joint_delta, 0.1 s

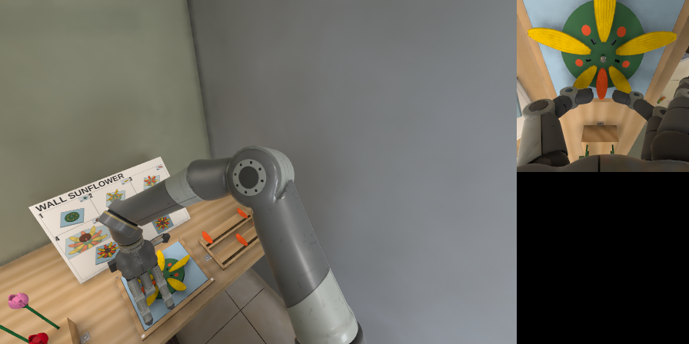R joints -15 44 49 96 -48 64 -161, 408 463 58, -9 9 -99, -81 -59 2, 30, tips 0 -27 158, 30 125 157, 0 25 160, -30 125 157. Torso joints 687. Base. Camera 27 146 751, 80 -10 -60, -13 -99 0

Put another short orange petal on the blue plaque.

R520478488500523509557500t500500500i500500500m500500500r500500501 B500500500
